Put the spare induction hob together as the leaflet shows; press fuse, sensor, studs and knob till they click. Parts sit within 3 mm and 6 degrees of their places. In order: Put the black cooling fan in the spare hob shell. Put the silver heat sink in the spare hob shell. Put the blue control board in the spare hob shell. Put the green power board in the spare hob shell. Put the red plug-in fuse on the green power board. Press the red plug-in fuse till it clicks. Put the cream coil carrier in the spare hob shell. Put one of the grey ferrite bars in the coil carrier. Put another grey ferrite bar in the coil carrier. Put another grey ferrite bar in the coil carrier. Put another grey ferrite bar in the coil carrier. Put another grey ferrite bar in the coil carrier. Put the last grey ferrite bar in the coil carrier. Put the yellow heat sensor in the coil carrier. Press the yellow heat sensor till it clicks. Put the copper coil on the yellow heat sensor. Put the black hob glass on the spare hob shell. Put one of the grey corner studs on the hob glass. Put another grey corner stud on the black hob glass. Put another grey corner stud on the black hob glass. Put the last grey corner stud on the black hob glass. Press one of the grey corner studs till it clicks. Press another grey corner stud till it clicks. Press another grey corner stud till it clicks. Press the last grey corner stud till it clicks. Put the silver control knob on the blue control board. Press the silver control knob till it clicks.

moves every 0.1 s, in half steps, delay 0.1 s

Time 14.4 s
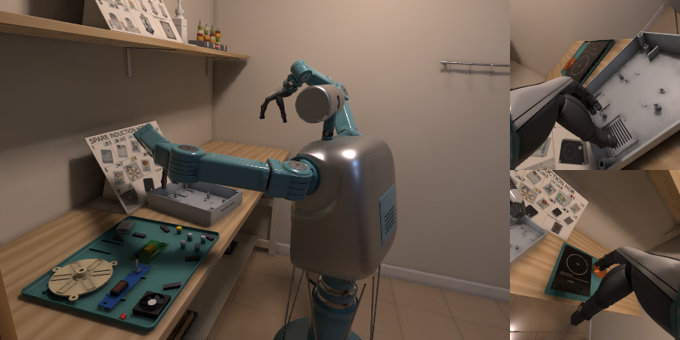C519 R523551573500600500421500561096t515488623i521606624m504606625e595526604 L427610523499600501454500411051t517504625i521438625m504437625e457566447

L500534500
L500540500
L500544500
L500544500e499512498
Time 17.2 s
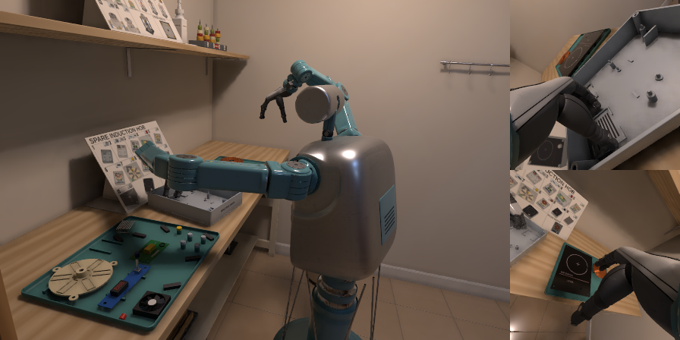C519 R523551573500600500421500561096t515488623i521606624m504606625e595526604 L428625523499600501455500411060t516508624i521433625m504433625e456572446

L501446491
L506422471500498500500
L511408448500496500500
L517416419500494500500e521466420
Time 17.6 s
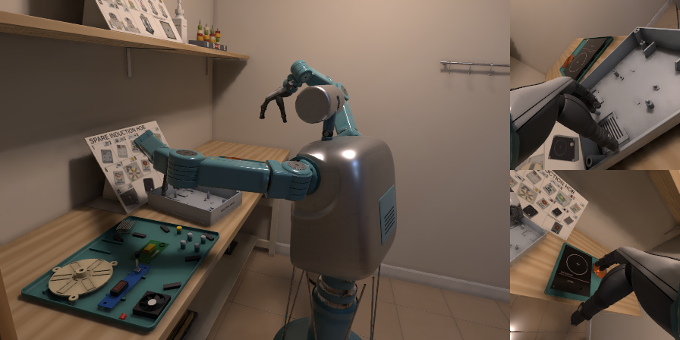C519 R523551573500600500421500561096t515488623i521606624m504606625e595526604 L429609517499600501456500410060t516508624i521433625m504433625e457566440

L521436399500494500500
L523458386499494498500
L524476382499494498500
L525488379497494499500
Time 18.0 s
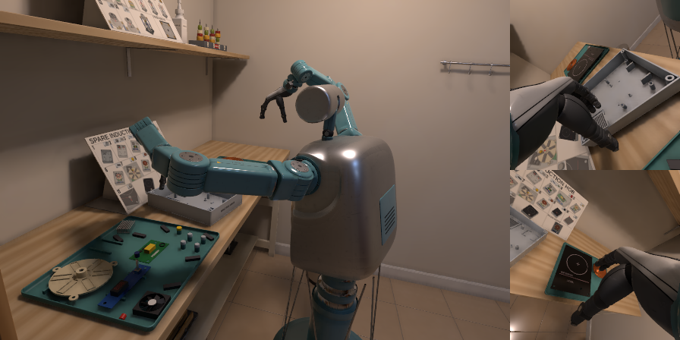C519 R523551573500600500421500561096t515488623i521606624m504606625e595526604 L433599494499600501460501408060t516508624i521433625m504433625e465565418

L525494377497494499500
L524500375499494498500
L524500375499494498500
L525502377497494499500
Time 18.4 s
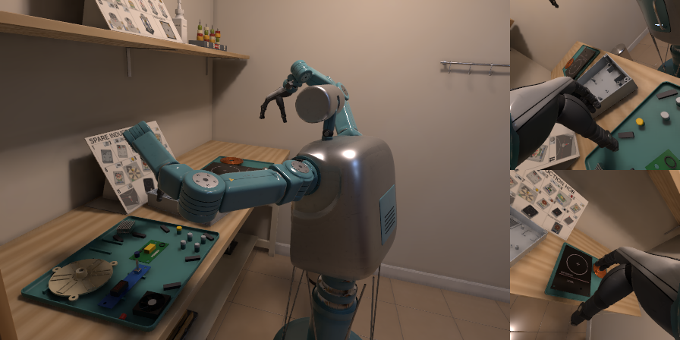C519 R523551573500600500421500561096t515488623i521606624m504606625e595526604 L438598470499600501464501407060t516508624i521433625m504433625e474570404

L525502377497494499500
L524502375499494498500e562538451
L524500375500494500500e557540461
L524500375498494501500e553536469
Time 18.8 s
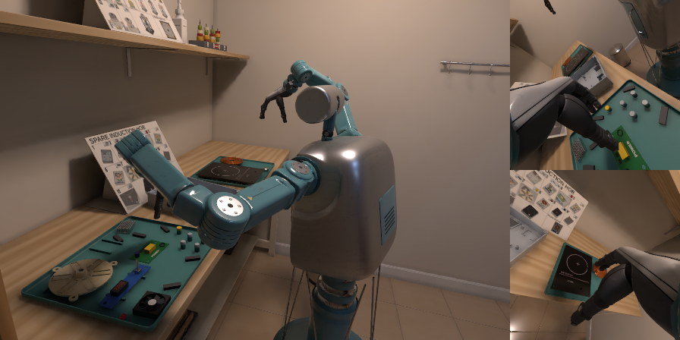C519 R523551573500600500421500561096t515488623i521606624m504606625e595526604 L444598441499600501470501405060t516508624i521433625m504433625e490580389

L524502375497494499500e549524474
Re502494499 L524506375499494498500e552506473
Re500498500 L525512377499494498500e556486472
L523524380497494499500e557470474
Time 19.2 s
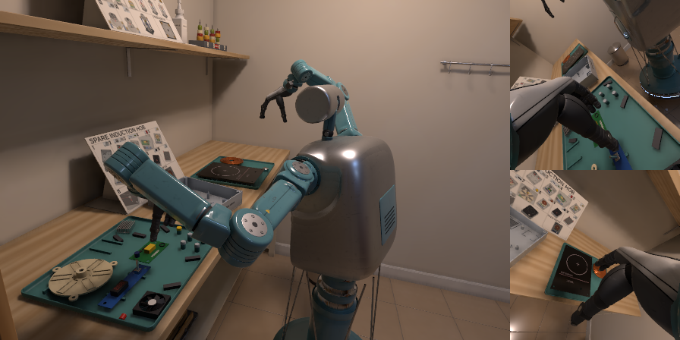C519 R523551573500600500421500561096t515488623i521606624m504606625e595526604 L450600414500600501474501403060t516508624i521433625m504433625e502582383

L523538384497494499500e558460478
L521558397497494499500e552456484
L516574417498496501500e539460490
L509572447498498501500e522478495
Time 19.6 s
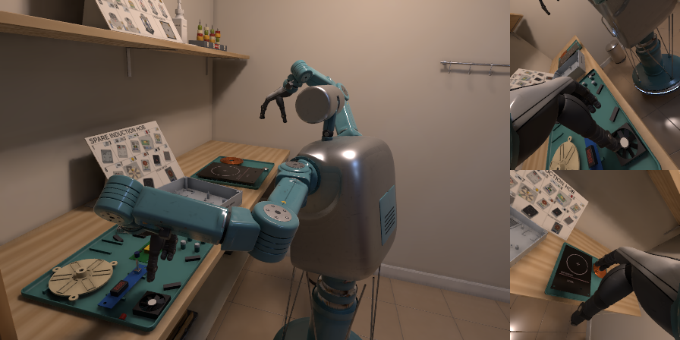C519 R523551573500600500421500561096t515488623i521606624m504606625e595526604 L454609394500600501478501402060t516508624i521433625m504433625e511576380

L504558474498498501500
L501540491
L499522498
L500510500
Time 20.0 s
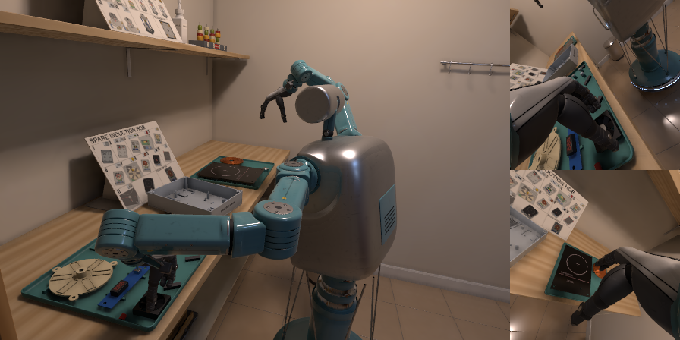C519 R523551573500600500421500561096t515488623i521606624m504606625e595526604 L455621389500600500479500402060t516508624i521433625m504433625e514574379

L500506500
hold
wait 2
Lt500501500i500491500m500491500
hold
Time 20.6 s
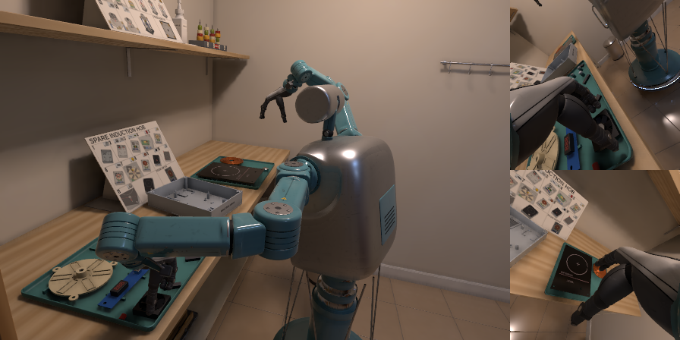C519 R523551573500600500421500561096t515488623i521606624m504606625e595526604 L455622389500600500479500402060t516508624i521433625m504433625e514574379

hold
hold
hold
hold
hold
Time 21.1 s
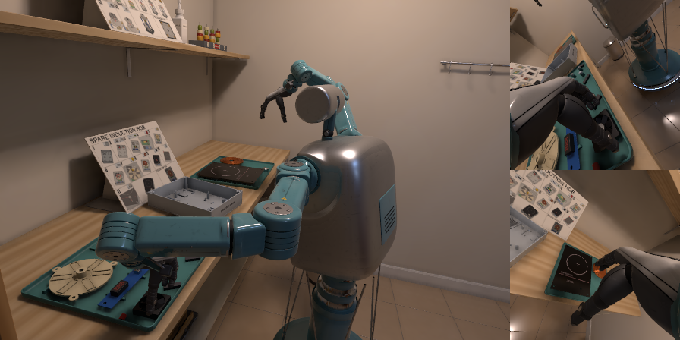C519 R523551573500600500421500561096t515488623i521606624m504606625e595526604 L455622389500600500479500402070t516509624i521424625m504424626e514574379

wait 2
L500508500
L499516498500502500500
L499520498
L500522500
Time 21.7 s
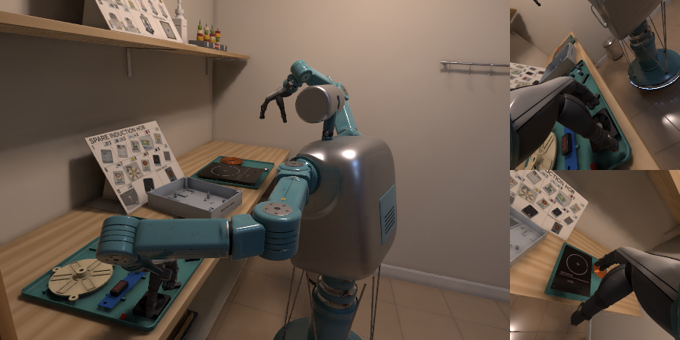C519 R523551573500600500421500561096t515488623i521606624m504606625e595526604 L455624388500600500478500402070t516509624i521424625m504424626e514574379

L500516500
L500510500
hold
hold
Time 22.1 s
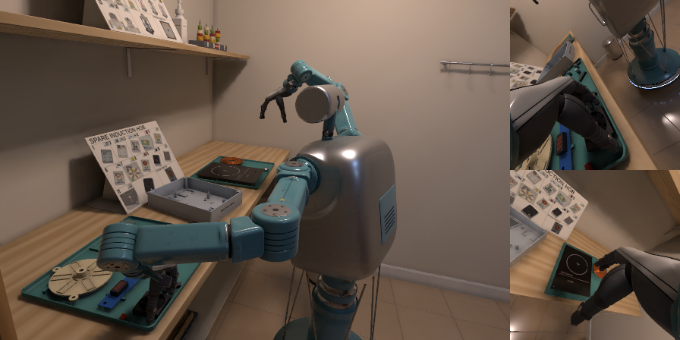C519 R523551573500600500421500561096t515488623i521606624m504606625e595526604 L455627388500600500478500402070t516509624i521424625m504424626e513575379

hold
Lt499500499i501504500m500505500
hold
Lt499499500i500504501
Lt500494500i500504500m500505500
Lt501492501i500505500m500505500
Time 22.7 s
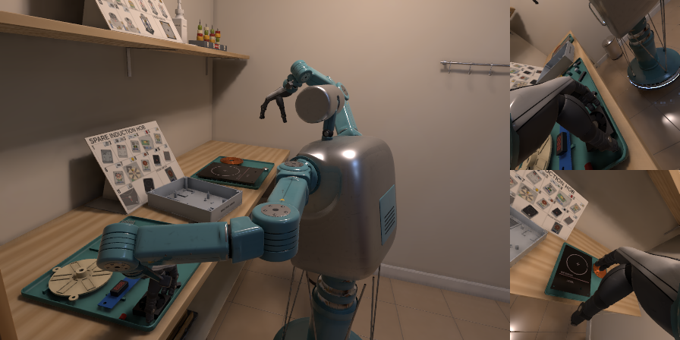C519 R523551573500600500421500561096t515488623i521606624m504606625e595526604 L455627388500600500478500402065t516508624i522428625m504428626e513575379

Li500506500m500505500
Lt501495501m500505500
Lt501492500i499506499m499507498
Lt500490501i499508498m499507498
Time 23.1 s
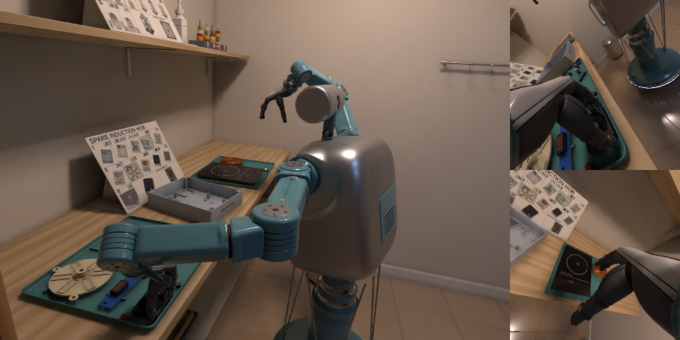C519 R523551573500600500421500561096t515488623i521606624m504606625e595526604 L455627389500600500478500402057t517504624i521432626m504432626e513575379

Lt500489501m499508497
Lt499487501i499508498
Lt498487501i500508498m501507497
L500496500
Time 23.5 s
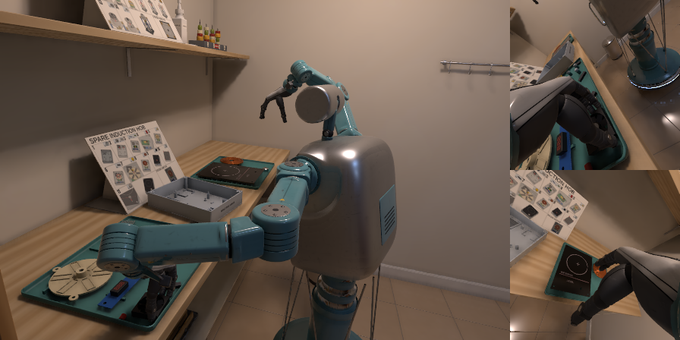C519 R523551573500600500421500561096t515488623i521606624m504606625e595526604 L455627388500600500478500402055t517504624i520433626m503434626e513575379

L501478502
L500454506
L496424522
L492404542500502500500e495472504
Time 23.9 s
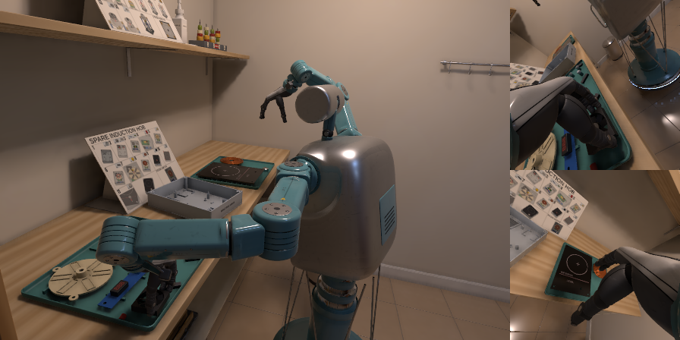C519 R523551573500600500421500561096t515488623i521606624m504606625e595526604 L454620390500600500478500402055t516504624i521433626m504434625e514573379

L486408569500506500500e483468507
L481426594500506500500
L478448612500506500500
L476466618502508499500
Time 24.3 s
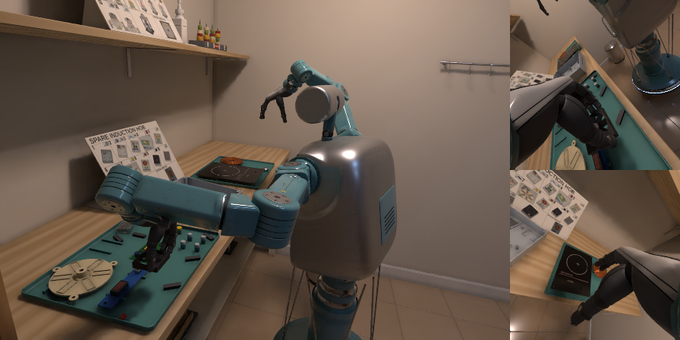C519 R523551573500600500421500561096t515488623i521606624m504606625e595526604 L451602406500600499475499403055t516504624i521433626m504434625e508568381

L475480621502508499500
L473492623502508499500
L476498625503508501500
L476500625503508501500
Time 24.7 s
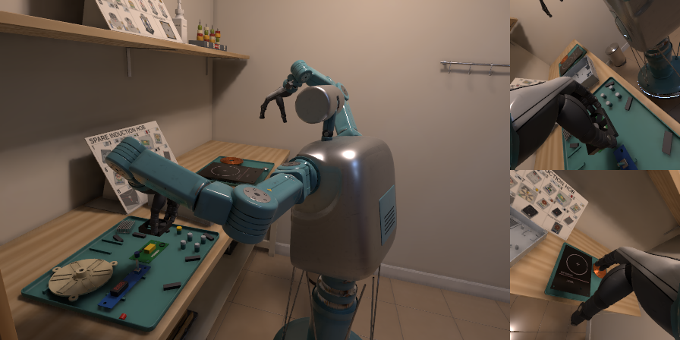C519 R523551573500600500421500561096t515488623i521606624m504606625e595526604 L446598432500600499469499405055t516504624i521434626m504434625e495570387

L476500625501508502500
L473500623500508500500
L473500623502506499500
L475500623503506501500
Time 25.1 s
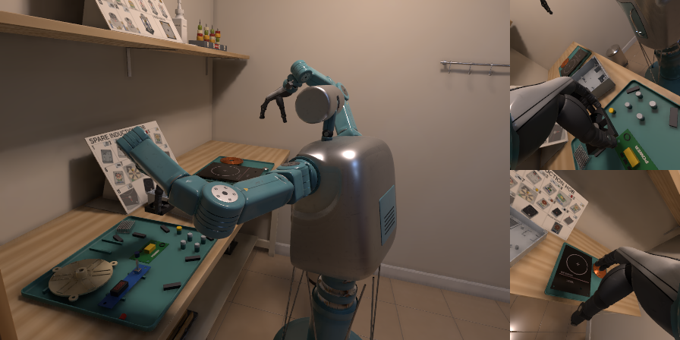C519 R523551573500600500421500561096t515488623i521606624m504606625e595526604 L441598456500600499464499407055t516504624i521434626m504434625e482573395

L476500625501508502500e427514588
L476500625501508502500
L473504623501508502500
L475514623503508501500
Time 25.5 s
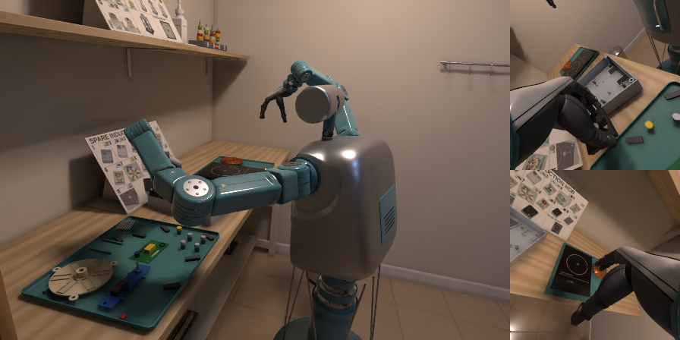C519 R523551573500600500421500561096t515488623i521606624m504606625e595526604 L436598483499600500459499409055t516504624i521434626m504434625e466577414

L477526620503508501500
L477540614501506502500
L478562599501506502500
L483580581e491522566
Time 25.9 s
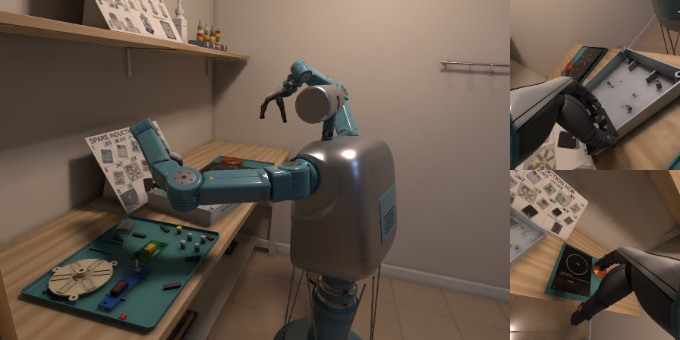C519 R523551573500600500421500561096t515488623i521606624m504606625e595526604 L430605512499600500453500412055t516504624i521434626m504434625e457581442

L488578550501502502500
L494566523501502502500
L497546505
L498526501
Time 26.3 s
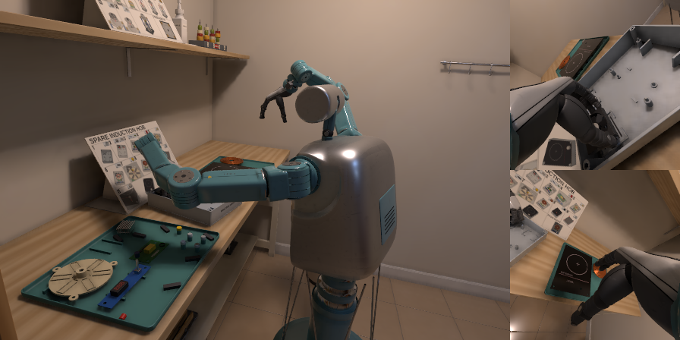C519 R523551573500600500421500561096t515488623i521606624m504606625e595526604 L429620522499600500451500413055t516504624i521434626m504434625e456585447

L497510499
L499506498
hold
hold
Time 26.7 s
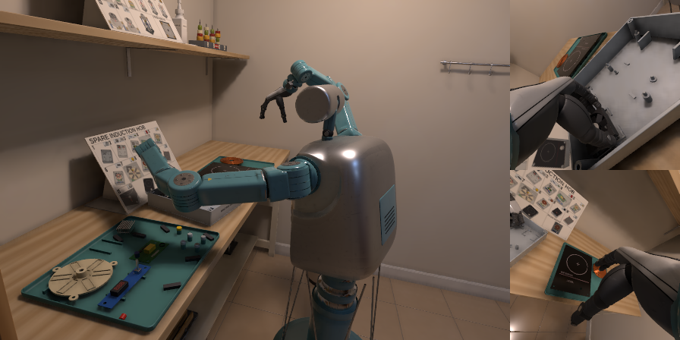C519 R523551573500600500421500561096t515488623i521606624m504606625e595526604 L428623522499600500451500413055t516504624i521434626m504434625e457586447

hold
L502504499
L502508499502498499500
L499510498
L499510498
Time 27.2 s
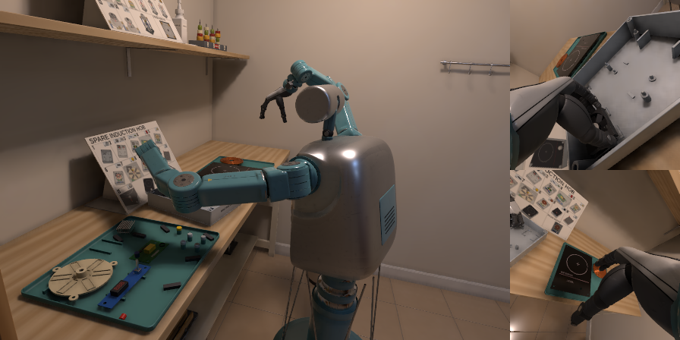C519 R523551573500600500421500561096t515488623i521606624m504606625e595526604 L428624521499600501452500412055t516504624i521434626m504434625e457587446

L500510500
L500508500
hold
hold
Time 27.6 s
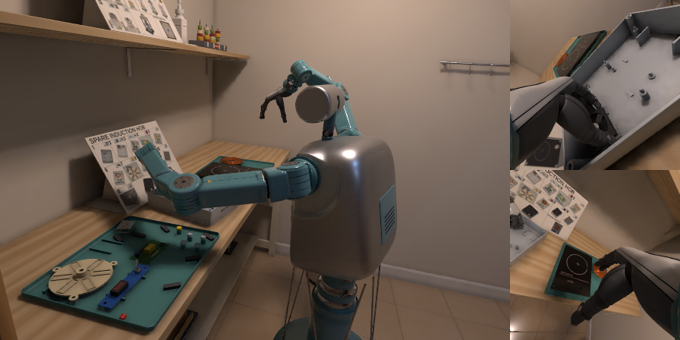C519 R523551573500600500421500561096t515488623i521606624m504606625e595526604 L428626521499600501452501412055t516504624i521434626m504434625e457588446

hold
Lt504500501i500495500m500495500
Lt506499501i500496499m500496499
Lm500496499
Lt505499501i500496500m500497500
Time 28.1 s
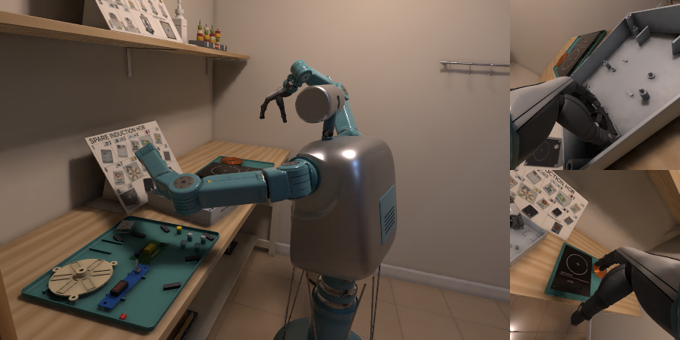C519 R523551573500600500421500561096t515488623i521606624m504606625e595526604 L428626521499600501452500412059t521504625i521430625m504430625e457588446

Lt501498501i500499501m500499501
Lt498499501i500500501m500500501
Lt493503499
Lt490508497m500501500
